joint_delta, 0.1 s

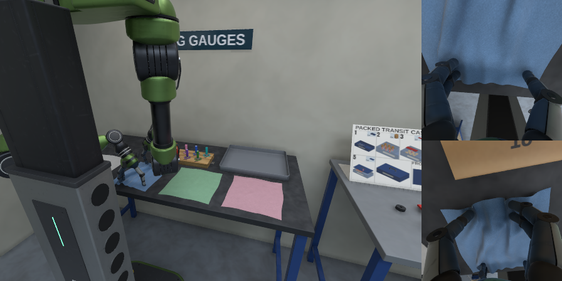R joints -34 5 96 31 -75 127, 428 78 7, 0 -1 -100, -7 -100 1, 60, tips 0 -40 145, 12 36 146, -12 39 146. L joints -29 -33 127 35 -76 116, 233 70 6, 0 1 -100, 0 -100 -1, 112, tips 0 65 145, 12 -64 146, -12 -64 147. Torso joints 695. Base. Camera -465 -545 577, 89 26 -38, 28 -96 1

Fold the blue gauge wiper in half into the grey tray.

R500500498497500500494t500503500i500499500m500497500 L499501500499500501499t500499500i500500500m500500500 B500500500
